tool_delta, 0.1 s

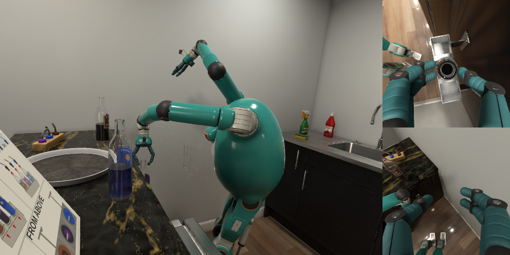R -103 -17 1505, -67 73 13, 20 1 98, 50, tips 0 -34 146, 12 33 147, -12 33 147. L -232 466 1158, 10 90 -43, -98 1 -20, 38, tips 0 29 145, 12 -27 146, -12 -26 146. Base. Camera 1373, 1 22 98, 100 -5 0

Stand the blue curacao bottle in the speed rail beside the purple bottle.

R500500500500500500501t500500500i500500500m500500500 L500500498500500500506t500504500i500495500m500494500 B500500500
